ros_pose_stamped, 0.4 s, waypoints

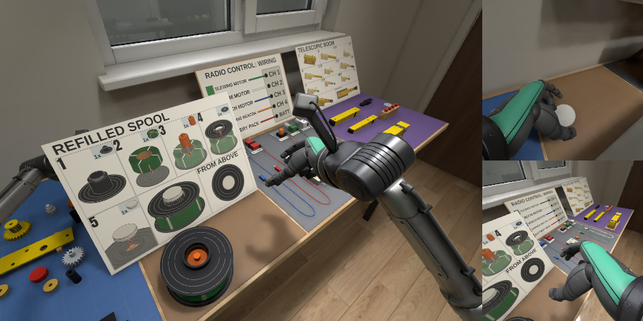R 504 -115 210, 35 53 -77, 83 -55 0, 72, tips 15 3 124, 24 90 125, 7 90 125, -10 40 66, -21 39 60. L 718 308 43, 25 -58 -77, -92 -39 0, 48, tips 15 -3 124, 15 -90 126, 6 -44 74, -10 -40 66, -22 -39 59. Base. Camera 157 -7 519, 77 -6 -63, -7 -100 1
right_pose: {position: {x: 0.5037, y: -0.1150, z: 0.2099}, orientation: {x: -0.829, y: -0.444, z: -0.299, w: 0.162}}
right_gripper: {position: 0.0720}
right_thumb: {thumb_x: 0.0153, thumb_y: 0.0031, thumb_z: 0.1243}
right_index: {index_x: 0.0235, index_y: 0.0902, index_z: 0.1253}
right_middle: {middle_x: 0.0066, middle_y: 0.0899, middle_z: 0.1252}
right_ring: {ring_x: -0.0100, ring_y: 0.0399, ring_z: 0.0659}
right_little: {little_x: -0.0215, little_y: 0.0392, little_z: 0.0597}
left_pose: {position: {x: 0.7178, y: 0.3084, z: 0.0430}, orientation: {x: 0.785, y: -0.520, z: 0.282, w: 0.186}}
left_gripper: {position: 0.0483}
left_thumb: {thumb_x: 0.0149, thumb_y: -0.0034, thumb_z: 0.1244}
left_index: {index_x: 0.0152, index_y: -0.0899, index_z: 0.1256}
left_middle: {middle_x: 0.0063, middle_y: -0.0436, middle_z: 0.0744}
left_ring: {ring_x: -0.0102, ring_y: -0.0404, ring_z: 0.0663}
left_little: {little_x: -0.0215, little_y: -0.0387, little_z: 0.0595}
base: {forward: 0.0000, left: 0.0000, turn_left: 0.000}

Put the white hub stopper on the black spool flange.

right_gripper: {position: 0.0718}
right_thumb: {thumb_x: 0.0153, thumb_y: 0.0034, thumb_z: 0.1243}
right_index: {index_x: 0.0231, index_y: 0.0900, index_z: 0.1252}
right_ring: {ring_x: -0.0101, ring_y: 0.0399, ring_z: 0.0661}
right_little: {little_x: -0.0210, little_y: 0.0392, little_z: 0.0594}
left_pose: {position: {x: 0.7186, y: 0.3086, z: 0.0185}, orientation: {x: 0.785, y: -0.520, z: 0.282, w: 0.186}}
left_thumb: {thumb_x: 0.0151, thumb_y: -0.0035, thumb_z: 0.1248}
left_index: {index_x: 0.0148, index_y: -0.0897, index_z: 0.1256}
left_middle: {middle_x: 0.0063, middle_y: -0.0435, middle_z: 0.0745}
left_ring: {ring_x: -0.0103, ring_y: -0.0405, ring_z: 0.0665}
left_little: {little_x: -0.0213, little_y: -0.0387, little_z: 0.0594}
base: {forward: 0.0000, left: 0.0002, turn_left: 0.000}
